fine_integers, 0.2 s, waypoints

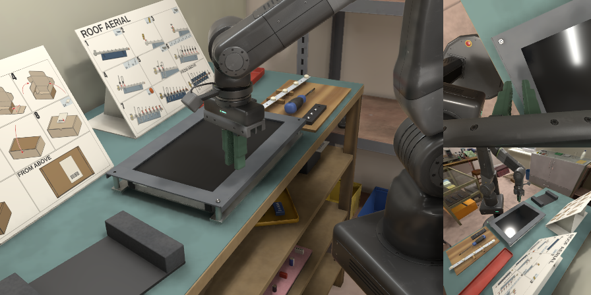R 241 301 98, 1 -1 -100, 93 37 1, 15. Base. Camera -507 599 549, 83 -30 -47, -36 -93 -4
24066,30127,9787,17605,25887,-14,1455,0,0,0

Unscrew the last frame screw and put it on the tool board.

21090,33876,9145,20782,23516,-12,1455,-11,-3,0
